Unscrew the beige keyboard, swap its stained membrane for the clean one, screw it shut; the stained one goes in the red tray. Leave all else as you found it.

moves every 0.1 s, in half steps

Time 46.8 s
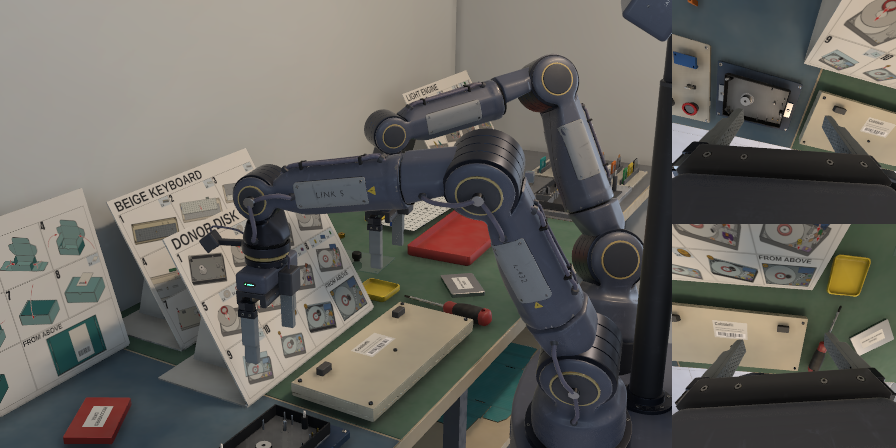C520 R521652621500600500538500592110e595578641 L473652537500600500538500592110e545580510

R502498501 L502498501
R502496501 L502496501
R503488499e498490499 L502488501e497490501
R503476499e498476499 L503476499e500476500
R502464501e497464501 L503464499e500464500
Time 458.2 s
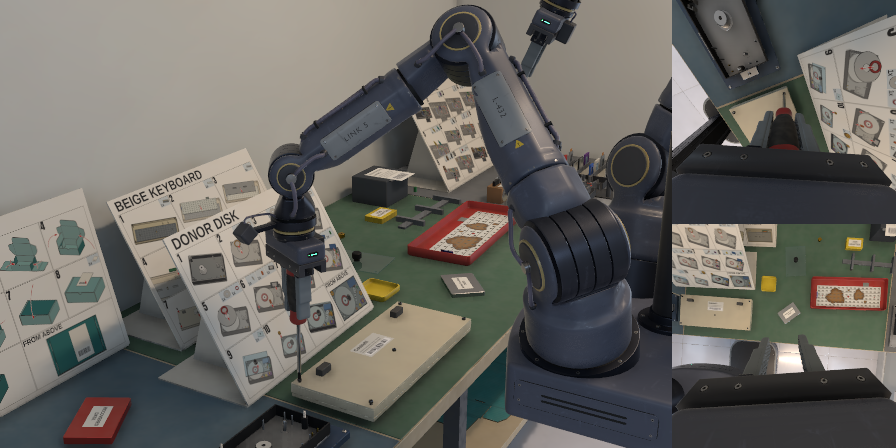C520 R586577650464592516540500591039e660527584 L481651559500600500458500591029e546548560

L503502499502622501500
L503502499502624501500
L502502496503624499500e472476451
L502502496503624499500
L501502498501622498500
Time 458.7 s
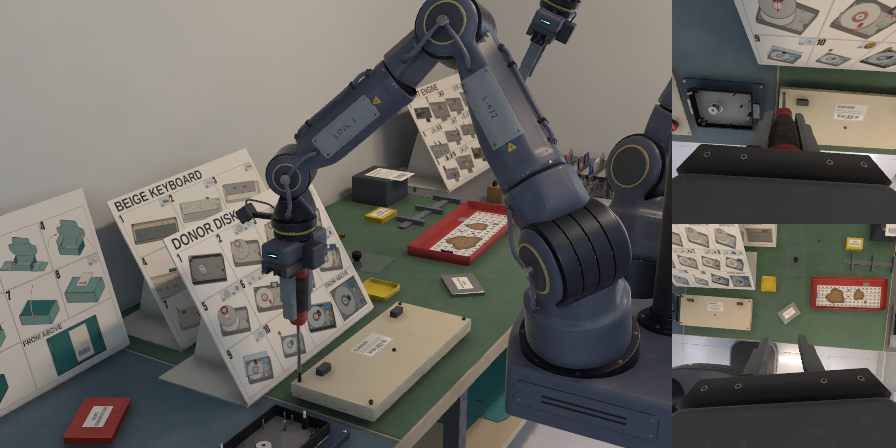C520 R586577650464592516540500591039e660527584 L482651558500600500555500583029e540541548

L501502498500622500500
L501502498503622499500e469488452
L501502498503624499500
L501502498502622501500
L501502498502624501500
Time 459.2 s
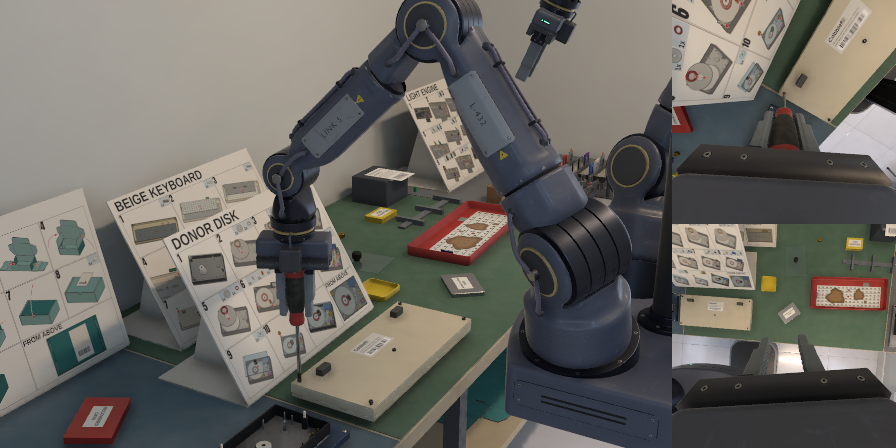C520 R586577650464592516540500591039e660527584 L481651558500600500597500477029e533537536

L501502498503624499500e471498458
L500502500501626498500
L502502501500626500500
L503502499502622501500
L501502498503622499500
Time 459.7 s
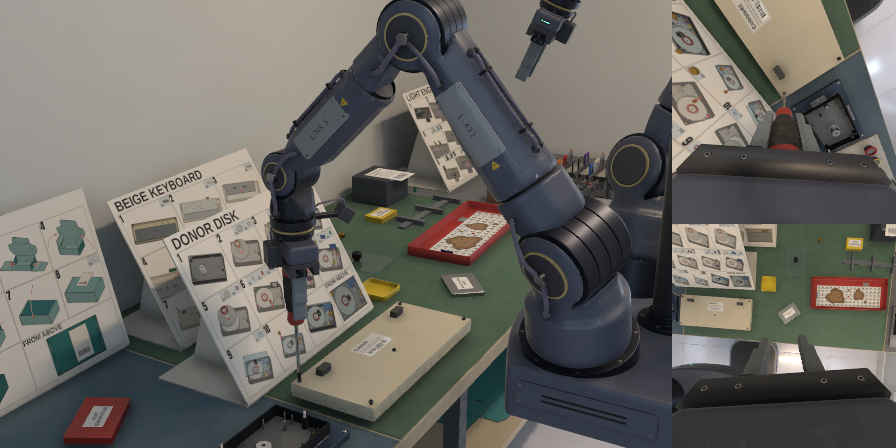C520 R586577650464592516540500591039e660527584 L481651559500600500521500402029e526537525

L501502498503616499500e478508467
L501502498500572500500
L503502499500530500500
hold
hold
L503496499
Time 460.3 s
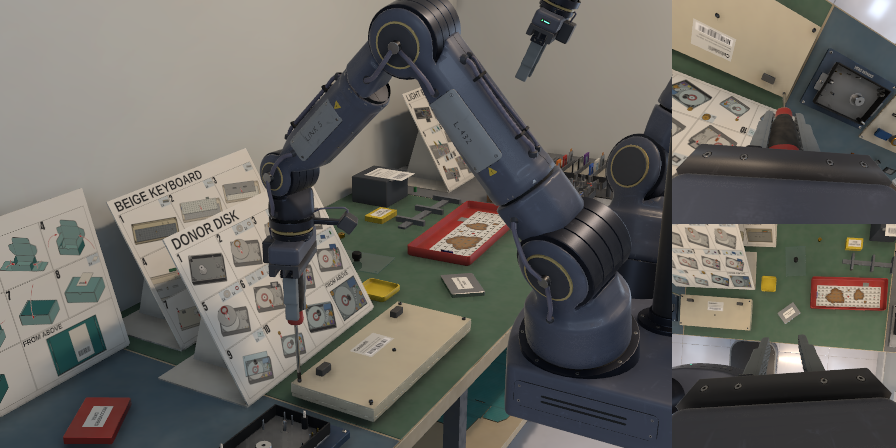C520 R586576650464592516540499591039e660527584 L481651559500600500477500403029e524538521

L503492499500492500500
L501490498500450500500
L501494498500406500500
L501498498500382500500
L501498498500378500500e524496538
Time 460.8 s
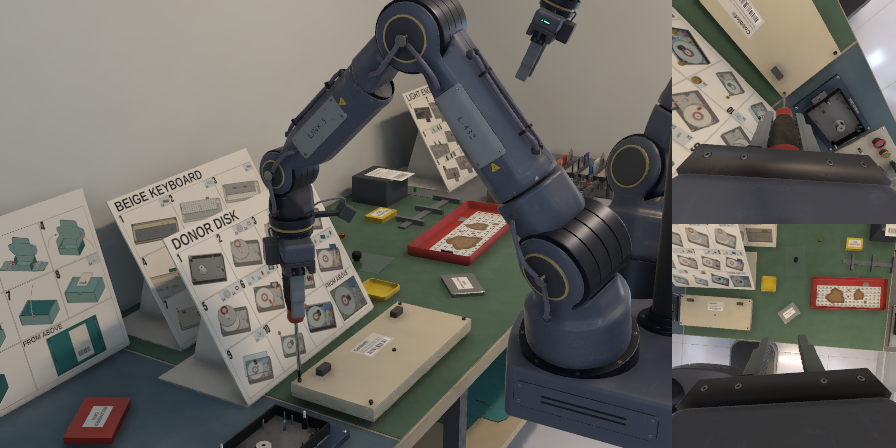C520 R586576650464592516540499591039e660527584 L481650559500600500522500402029e526537524

L504498497500376500500
L504498497500376500500
L504498497500380500500
L503498499500378500500e525504545
L503498499500376500500
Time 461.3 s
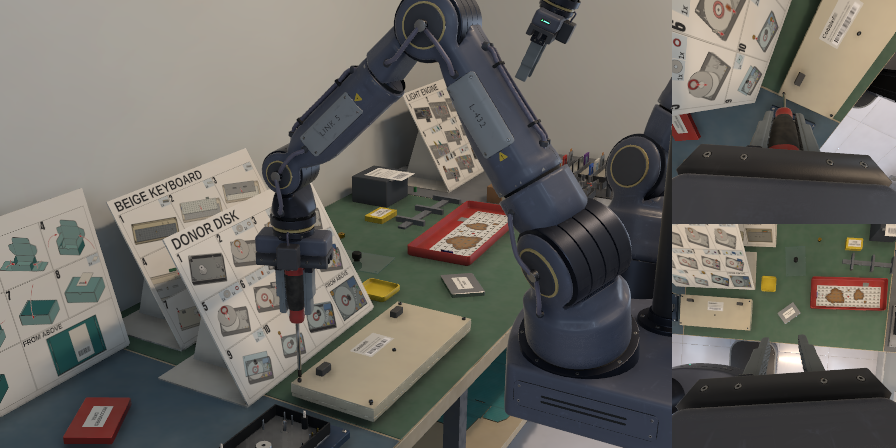C520 R586576650464592516540499591039e660527584 L481650558500600501599500489029e533537535

L503500499501378498500e525510549
L502500496501380498500
L501498498498378499500
L503498499498380499500
L502498501500378500500e527522550
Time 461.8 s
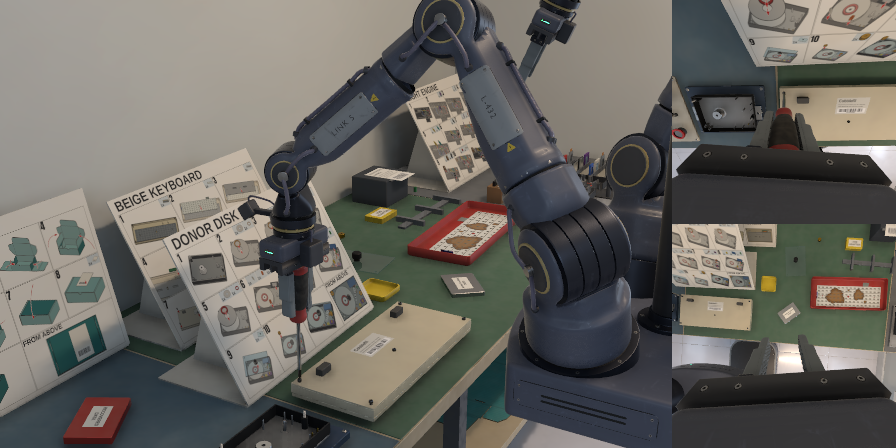C520 R586577650464592516540499591039e660527584 L482650558500600500554500584029e540540547

L502500501500376500500
L503500499500378500500
L501498498500378500500e523530546
L501498498500378500500
L500498500500378500500
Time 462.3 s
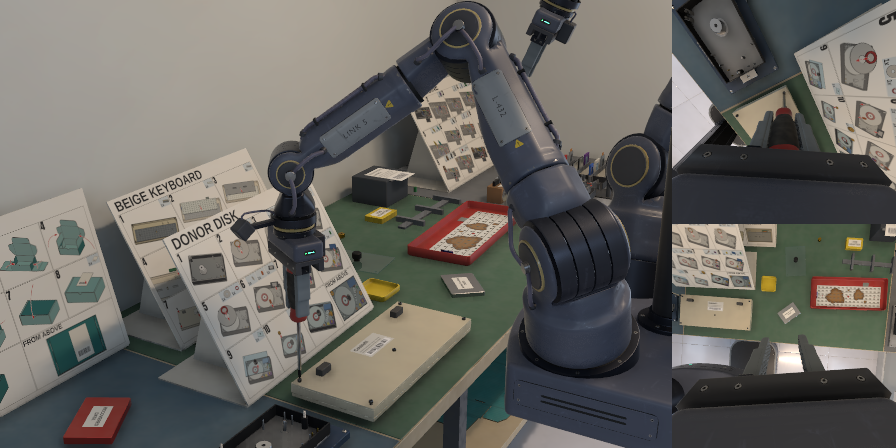C520 R586577650464592516540499591039e660527584 L482650559500600500447500585029e547547560

L500498500500378500500e518538542
L501500498500376500500
L501500498500384500500e514538535
L501504498502428501500
L499510497502482501500
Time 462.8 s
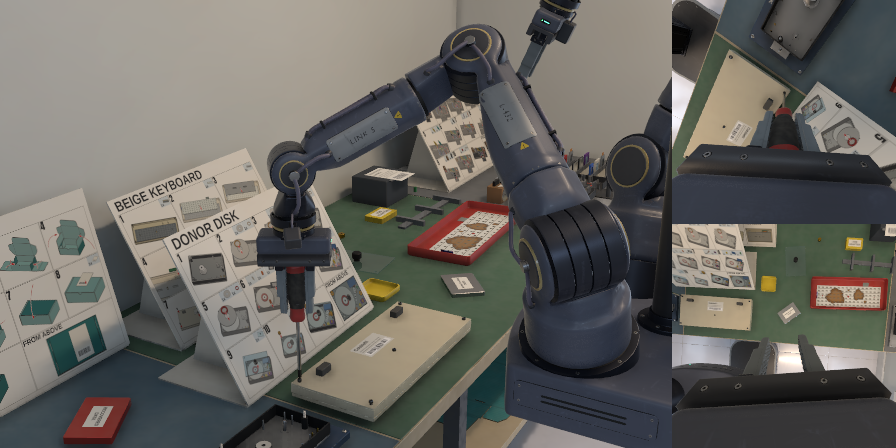C520 R586577650464592516540500591039e660527584 L481650559500600500400500503029e551556569

L500508496500544500500
L503504499500596500500e485474475
L503502499502620501500
L504502497503622499500e480466462
L502502496503624499500
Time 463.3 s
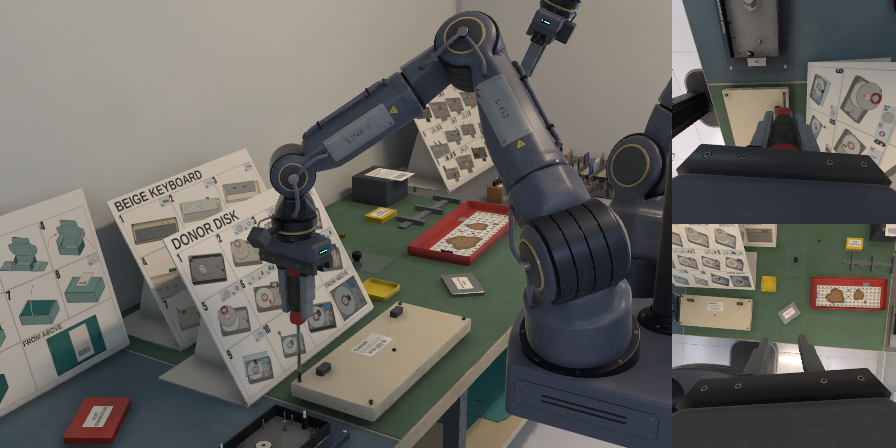C520 R586577650464592516540500591039e660527584 L482651559500600500430500572029e547550562

L502502496503624499500
L501502498502624501500
L501502498502622501500e475474455
L501502498500626500500
L501502498501626498500
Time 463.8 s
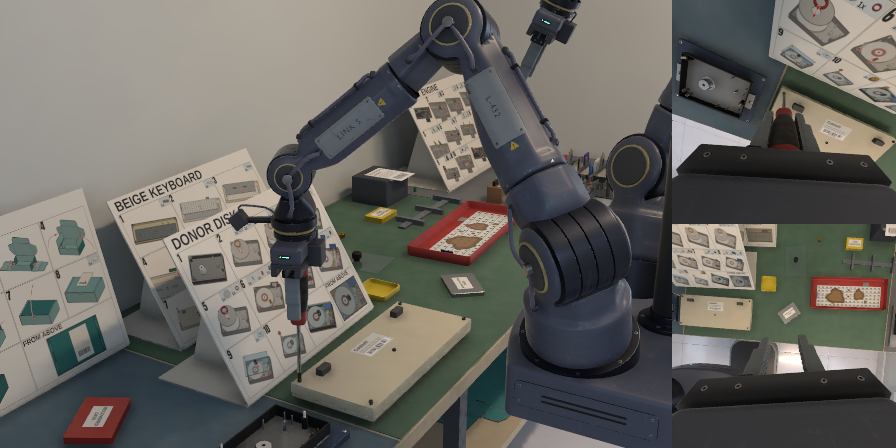C520 R586577650464592516540500591039e660527584 L482651559500600500535500594029e541542551

L502502496503624499500
L502502496503622499500e470484451
L501502498503622499500
L501502498500622500500
L501502498502624501500e472494456
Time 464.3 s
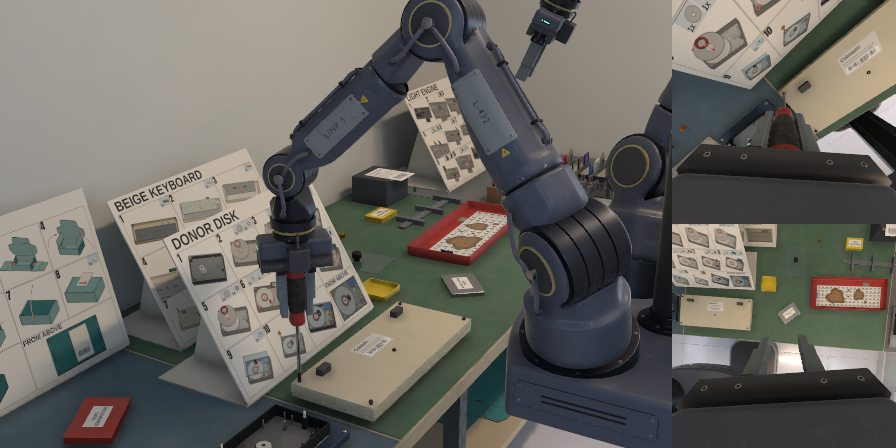C520 R586577650464592516540500591039e660527584 L481651558500600500599500510029e534538538

L501502498503626499500
L501502498501624498500
L500502500500620500500
L503502499502624501500e474502461
L501502498503622499500
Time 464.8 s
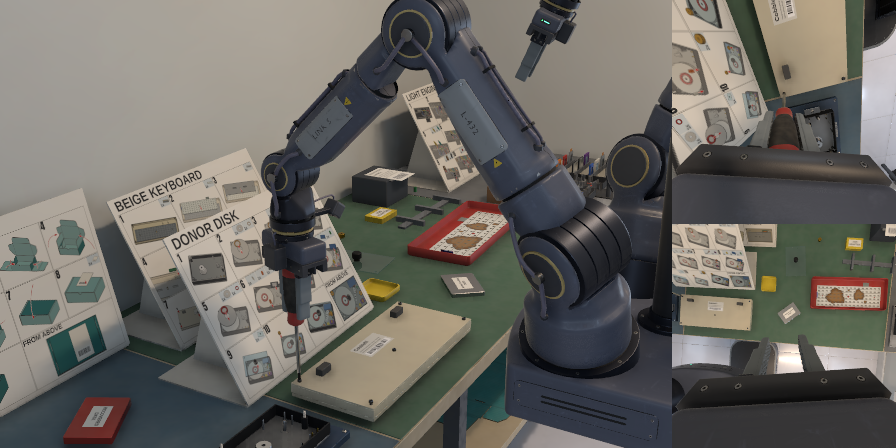C520 R586577650464592516540500591039e660527584 L481651558500600500551500414029e527537527

L500502500503622499500
L502502501500614500500
L503502499502572501500
L501502498503528499500
hold
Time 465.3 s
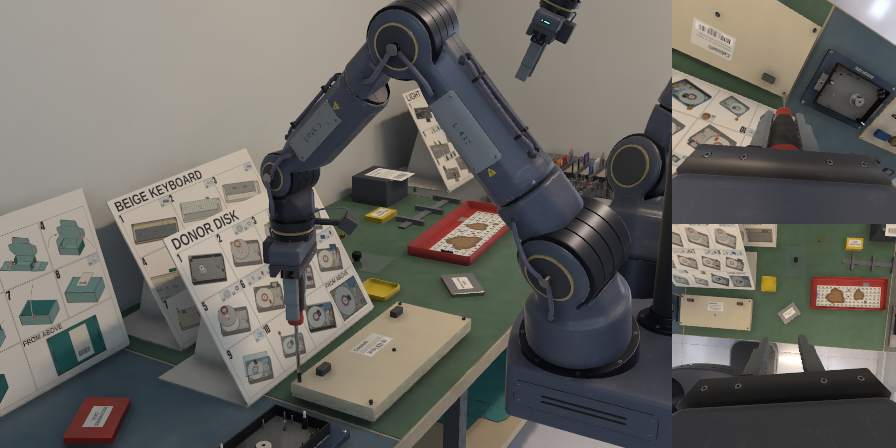C520 R586577650464592516540500591039e660527584 L481651558500600501477501403029e523538520

L502502501500500500500
hold
L503502499
hold
L503496499
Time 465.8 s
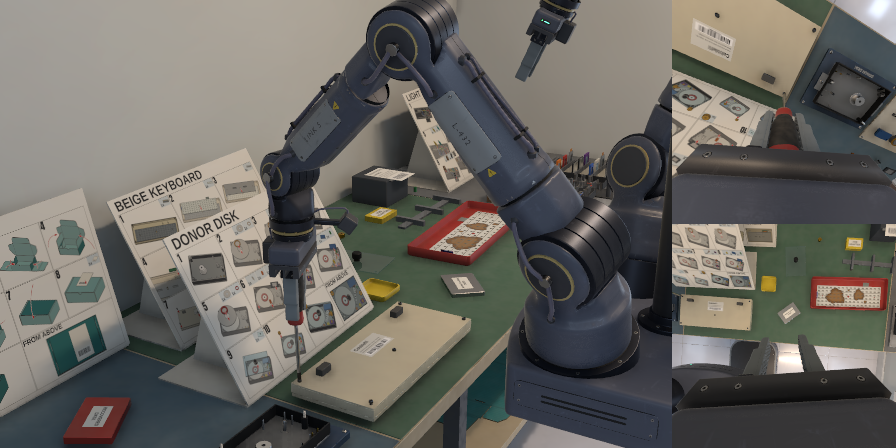C520 R586577650464592516540499591039e660527584 L481651559500600500477500403029e523538520

L503492499500492500500
L501490498500450500500e515494516
L501494498500406500500e521492530
L501498498500384500500
L502498496500378500500
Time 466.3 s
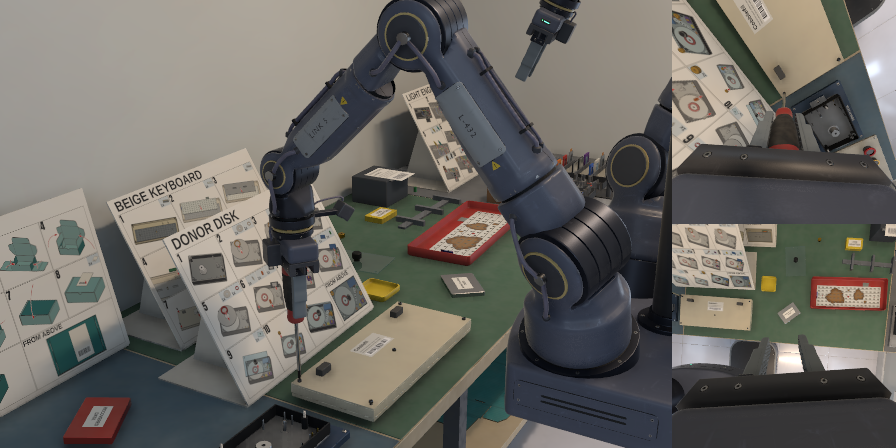C520 R586576650464592516540499591039e660527584 L481650558500600500544500410029e526537524

L502498496500376500500e526498539
L503498499500380500500
L503498499500380500500
L504498497501378498500e525504545
L504500497501380498500
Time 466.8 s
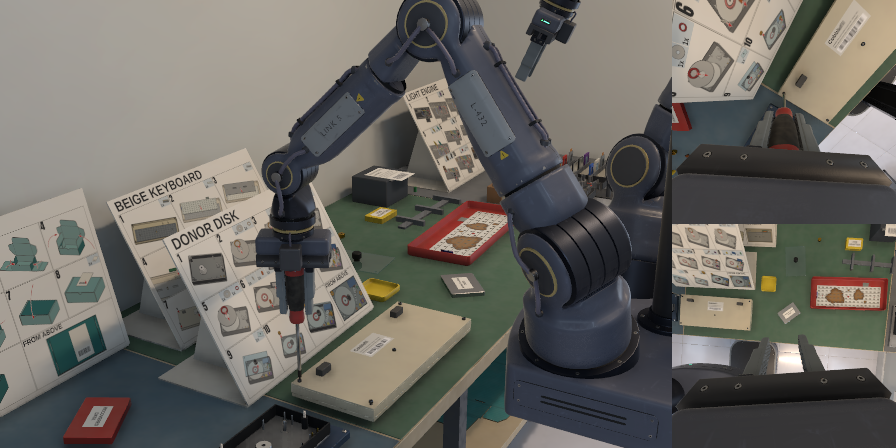C520 R586576650464592516540499591039e660527584 L481650558500600501600500501029e533537535

L503500499498380499500
L503498499498380499500
L503498499500380500500
L503498499500380500500e528518549
L503500499500378500500
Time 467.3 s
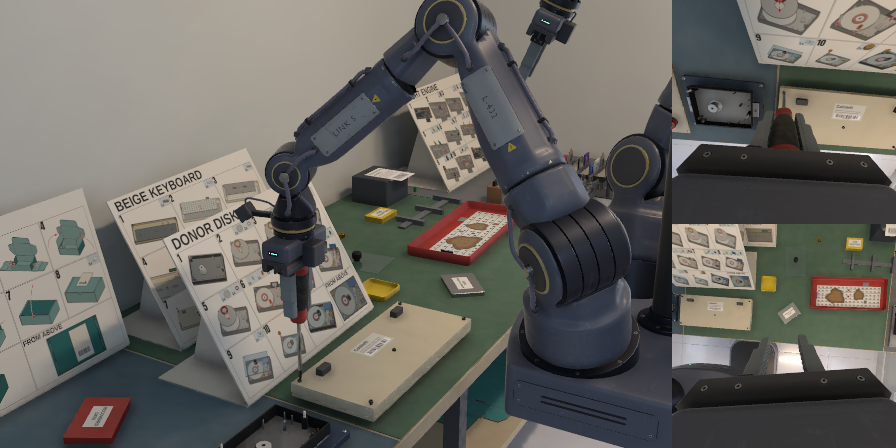C520 R586577650464592516540499591039e660527584 L482650558500600500543500590029e540540547

L502498501500376500500
L500498500501380498500e522526548
L500498500500378500500
L500500500500380500500
L501500498500376500500e522536543
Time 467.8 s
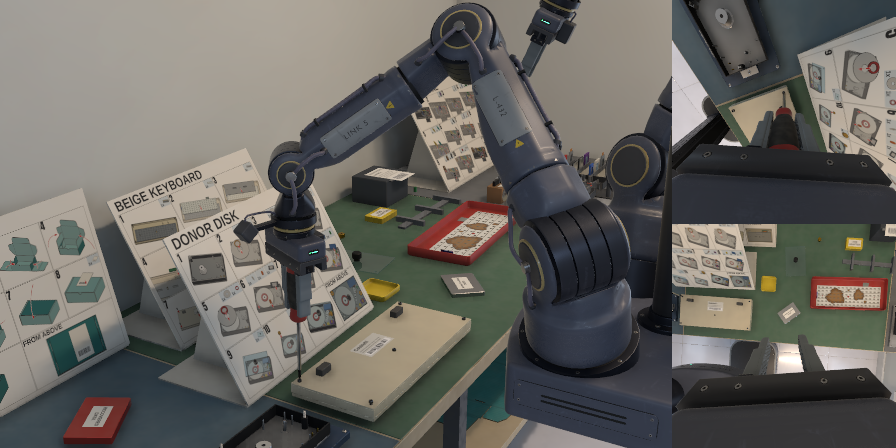C520 R586577650464592516540499591039e660527584 L482650559500600500447500585029e546547559

L501498498500376500500
L501498498500376500500
L499500497500386500500e512536535
L499506497500430500500
L501510498500482500500
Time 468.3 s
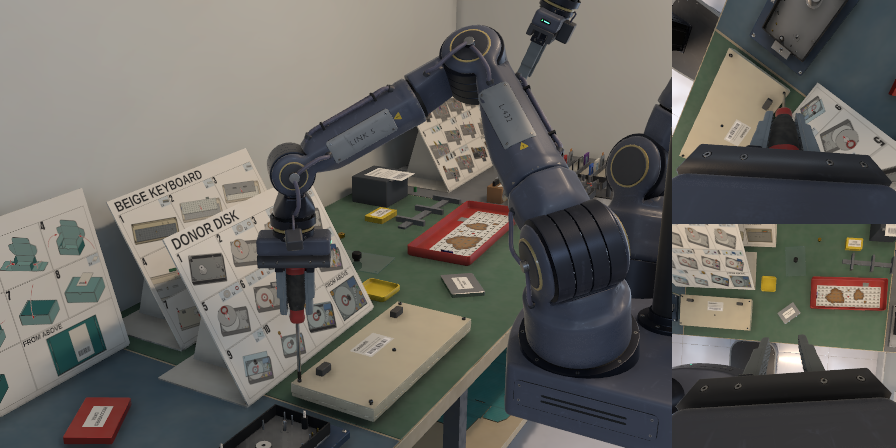C520 R586577650464592516540500591039e660527584 L481650559500600500400500503029e550556569

L501506498502544501500
L503504499502596501500e486474474
L503504499503620499500
L504502497501622498500
L504502497503622499500e478466459
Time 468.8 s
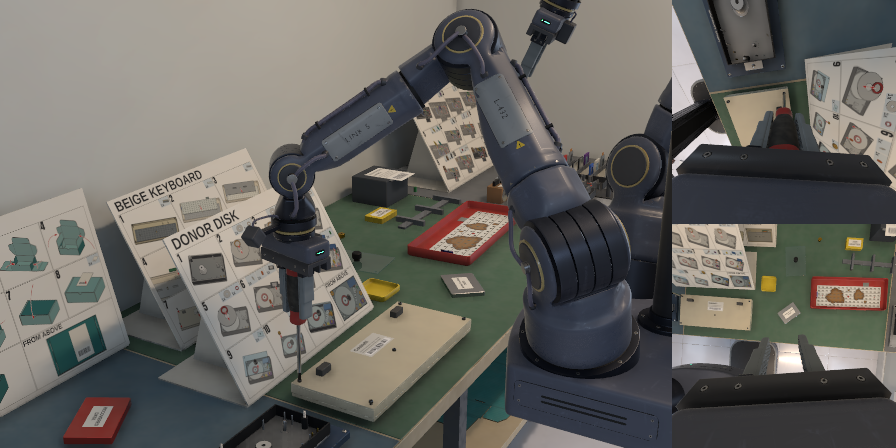C520 R586577650464592516540500591039e660527584 L482651559500600500439500579029e547550562

L502502496503622499500
L502502496502624501500
L502502496502626501500
L501502498503622499500e471476453
L501502498501624498500
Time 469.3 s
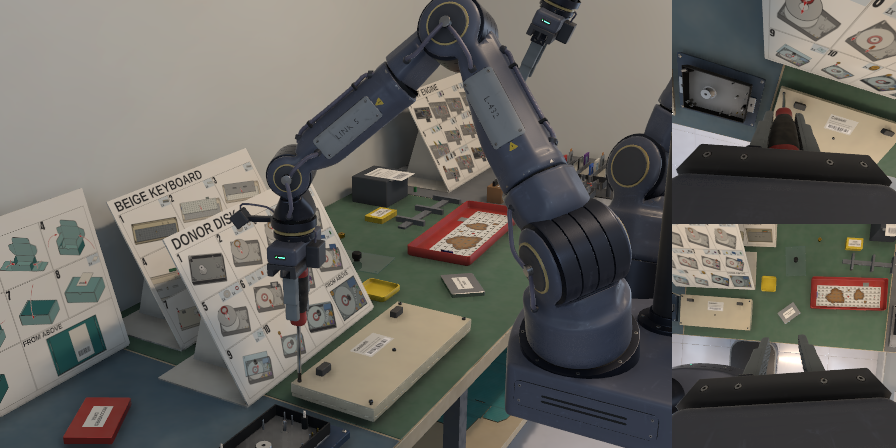C520 R586577650464592516540500591039e660527584 L481651558500600500544500590029e541542550

L501502498500624500500
L501502498502626501500
L502502496503626499500e468486450
L501502498503622499500
L501502498503624499500
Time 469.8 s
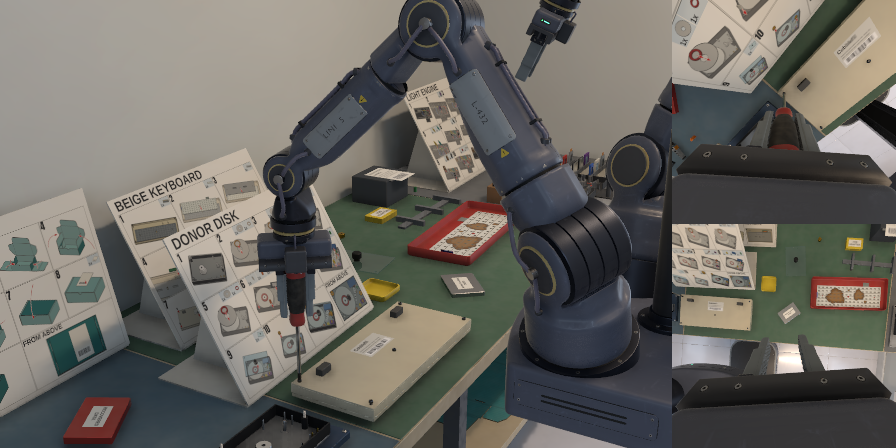C520 R586577650464592516540500591039e660527584 L481651558500600500600500499029e534538538

L501502498503622499500
L501502498502624501500e473500459
L500502500500624500500
L502502501500624500500
L500502500503624499500
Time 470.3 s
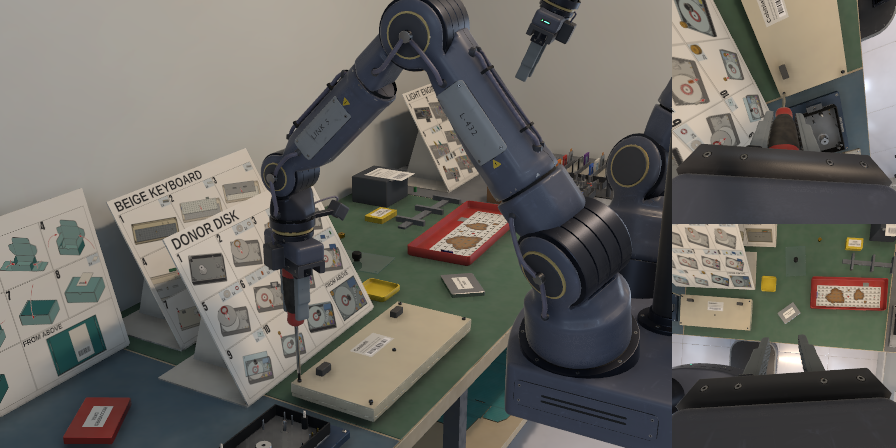C520 R586577650464592516540500591039e660527584 L481651559500600500542500409029e527537527

L501502498503622499500e475506464
L503502499503616499500
L503502499502574501500
L503502499500530500500
hold
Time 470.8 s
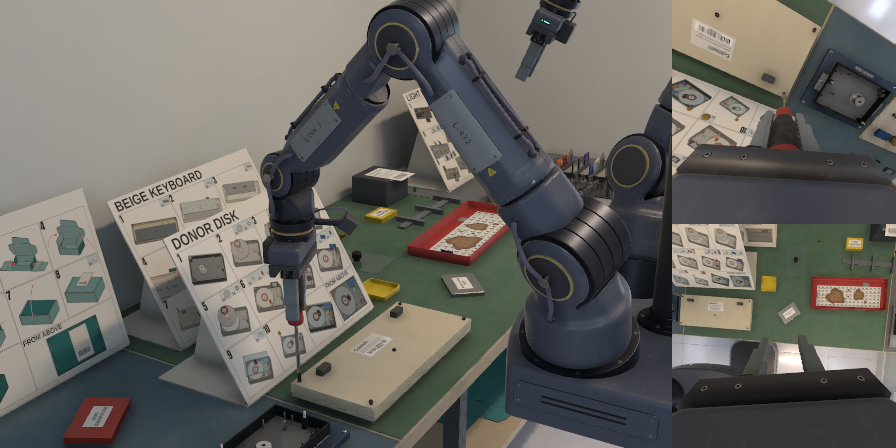C520 R586576650464592516540499591039e660527584 L481651559500600500477500403029e523538521

hold
L503496499
L501492498503492499500
L501490498502450501500
L502494496500406500500
L503498499500382500500e524494538
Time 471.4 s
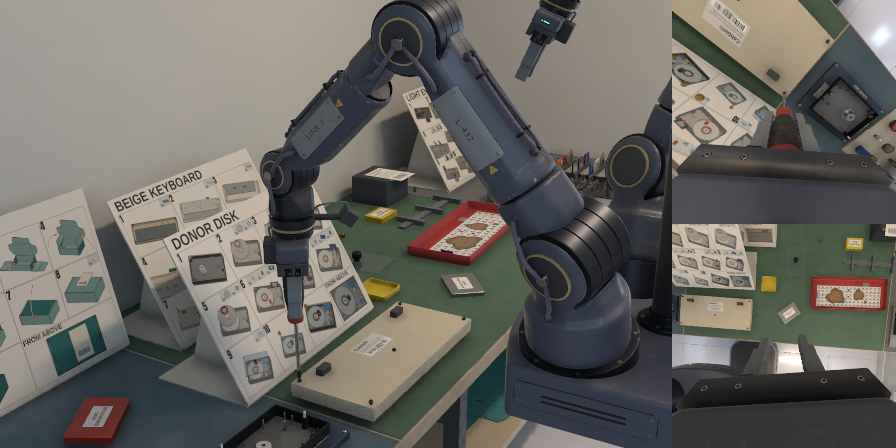C520 R586576650464592516540499591039e660527584 L481650558500600501502501400029e525537522

L501498498500380500500
L503498499498380499500
L504498497499378497500
L504498497500378500500e526502543
L502498496500376500500
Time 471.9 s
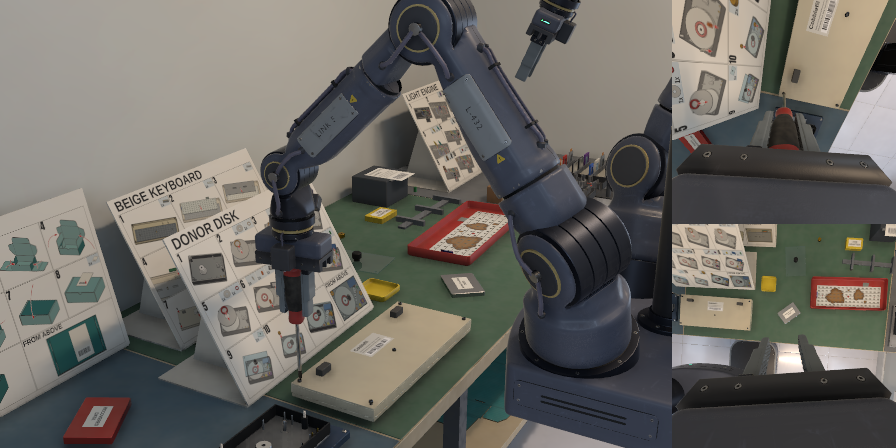C520 R586576650464592516540499591039e660527584 L481650558500600501595500468029e531537532

L503498499500380500500
L503500499500380500500e526510548
L503500499500378500500
L503498499500378500500
L503498499501380498500e526518548
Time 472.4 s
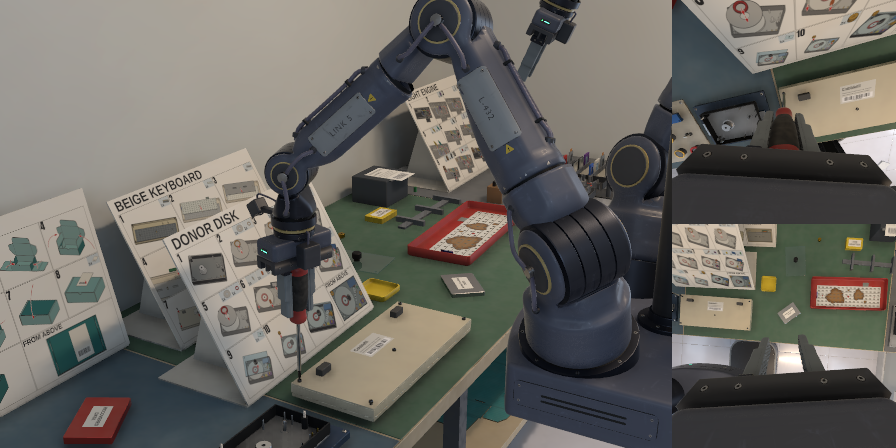C520 R586577650464592516540499591039e660527584 L482650558500600501570500571029e539539544

L503498499501378498500
L500498500500378500500
L500498500498380499500
L500500500500378500500e524532549
L501500498500378500500
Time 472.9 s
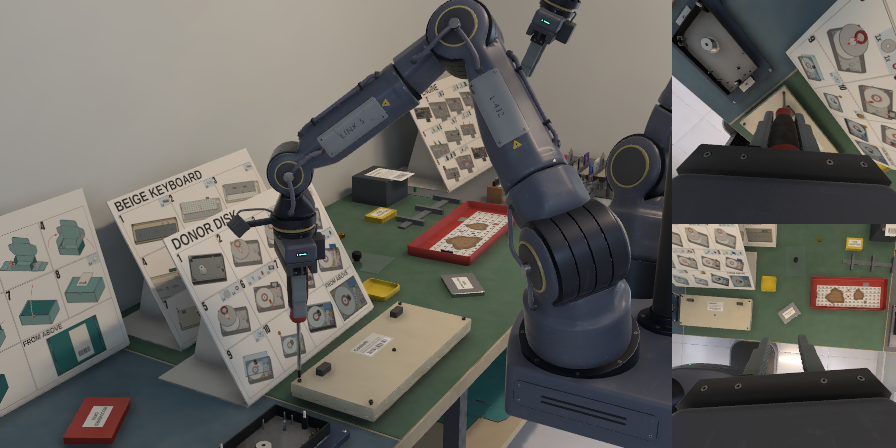C520 R586577650464592516540499591039e660527584 L481650559500600500466500594029e545546557

L503498499501380498500
L501498498501380498500e518536542
L499500497500376500500
L500500500500388500500
L500504500500428500500
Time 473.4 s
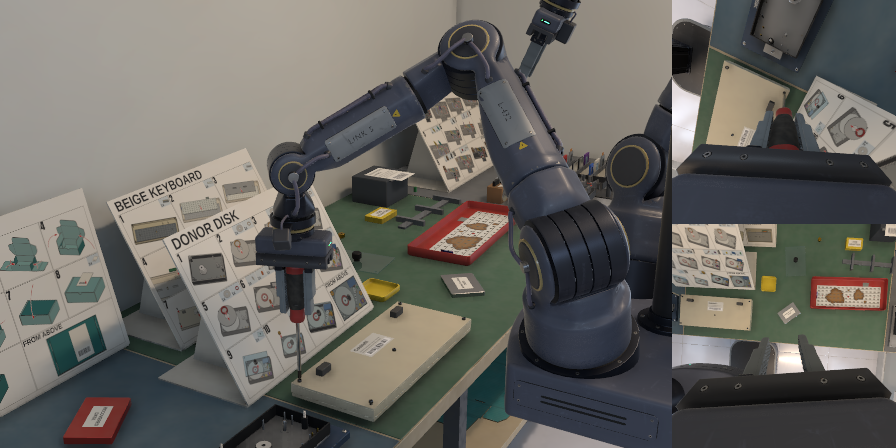C520 R586577650464592516540499591039e660527584 L481650559500600501401500514029e550555567

L501508498500480500500
L502508496500544500500e493492492
L503504499502594501500e487476476
L504504497502620501500
L502502496503624499500
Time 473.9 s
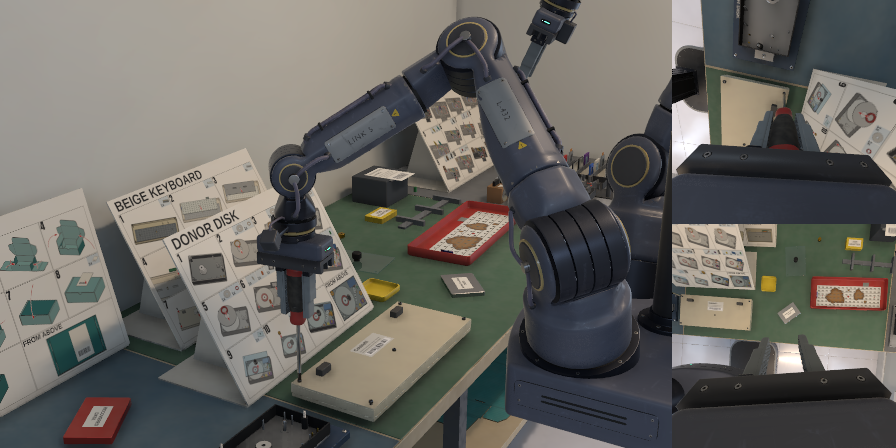C520 R586577650464592516540500591039e660527584 L482651559500600500416500554029e548552564

L502502496503626499500e476464458
L502502496503622499500
L503502499500624500500
L501502498500624500500
L502502496503624499500e472476451
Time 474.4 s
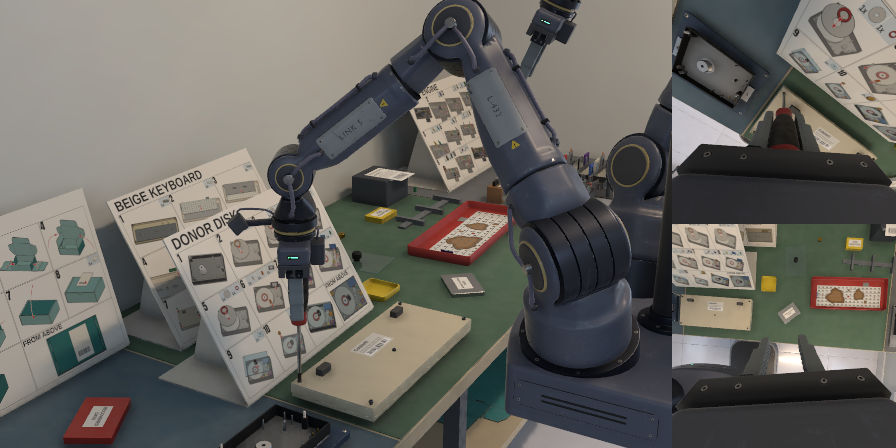C520 R586577650464592516540500591039e660527584 L482651559500600499513501599029e542543553

L502502496503624499500
L501502498503624499500
L501502498503624499500
L501502498503626499500
L501502498502626501500e473490454
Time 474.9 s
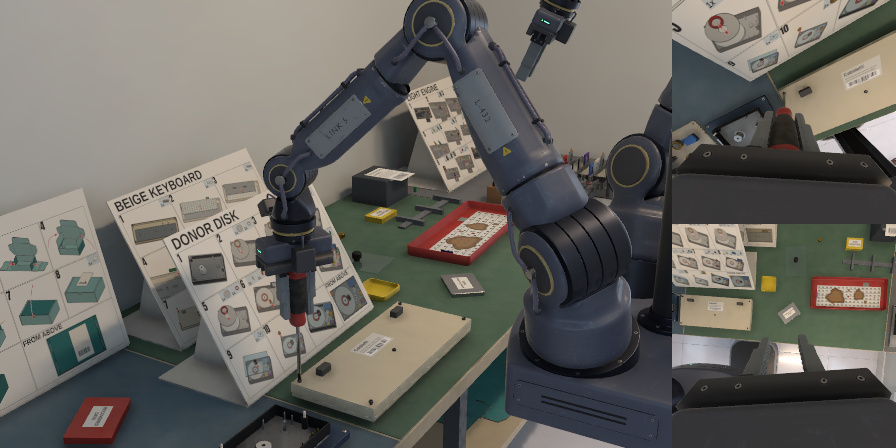C520 R586577650464592516540500591039e660527584 L481651558500600500595500532029e535538540

L501502498502624501500
L501502498503622499500
L501502498503624499500
L500502500502624501500e474500461
L502502501500622500500
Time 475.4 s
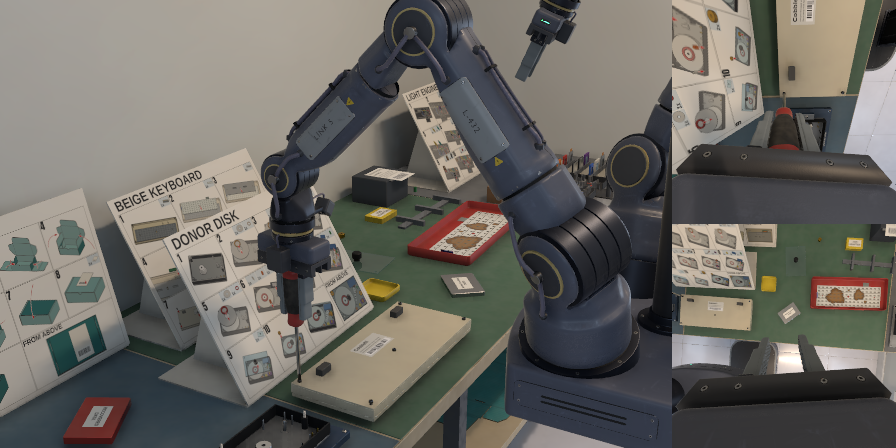C520 R586576650464592516540500591039e660527584 L481651558500600500570500429029e528537529

L502502501500626500500
L501502498503622499500
L501502498503616499500e477506465
L503502499503576499500
hold
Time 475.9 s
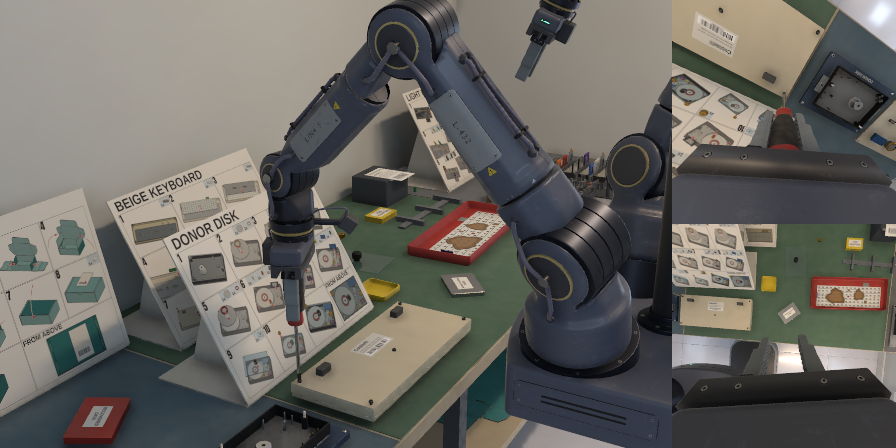C520 R586576650464592516540499591039e660527584 L481651559500600500479500402029e523538521

L503502499500506500500
hold
hold
L501496498
L501492498500492500500
